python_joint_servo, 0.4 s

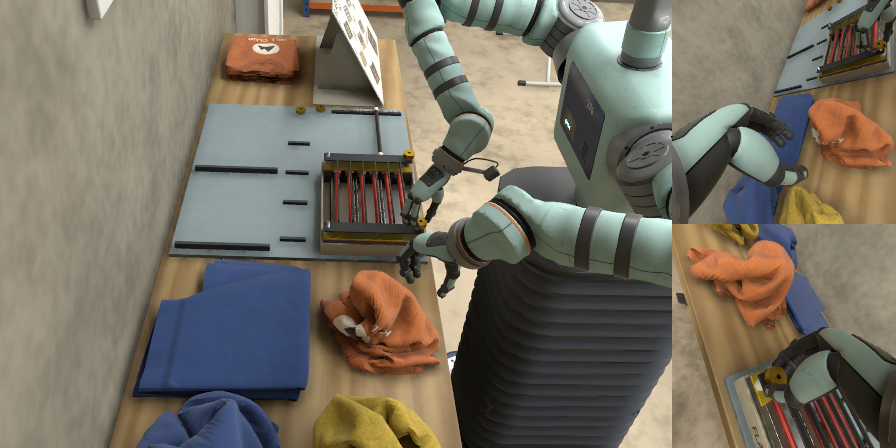R joints 105 33 -114 132 50 -74 137, 345 0 91, 0 2 -100, 87 50 1, 18, tips 12 24 104, 20 54 105, 6 54 105. L joints 58 114 -54 127 128 -47 -2, 393 326 255, 0 -1 -100, -76 65 0, 35, tips 13 -15 105, 20 -62 106, 5 -63 106. Torso joints 258. Base. Camera 563 979 927, -4 -75 -66, -100 1 5
right.servo_j([1.836, 0.580, -1.986, 2.304, 0.867, -1.286, 2.394])
right.gripper.move(0.018)
right.move_thumb(0.012, 0.024, 0.104)
right.move_index(0.020, 0.054, 0.105)
right.move_middle(0.006, 0.054, 0.105)
left.servo_j([1.004, 1.992, -0.936, 2.219, 2.231, -0.816, -0.030])
left.gripper.move(0.035)
left.move_thumb(0.013, -0.015, 0.105)
left.move_index(0.020, -0.062, 0.106)
left.move_middle(0.005, -0.063, 0.106)
torso.move(0.258)
base.move(0.000, 0.000, 0.000)

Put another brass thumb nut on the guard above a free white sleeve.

right.servo_j([1.826, 0.576, -1.989, 2.297, 0.859, -1.288, 2.394])
right.gripper.move(0.021)
right.move_thumb(0.012, 0.021, 0.104)
right.move_index(0.020, 0.056, 0.105)
right.move_middle(0.006, 0.056, 0.105)
left.servo_j([1.004, 1.993, -0.936, 2.219, 2.232, -0.816, -0.031])
left.gripper.move(0.036)
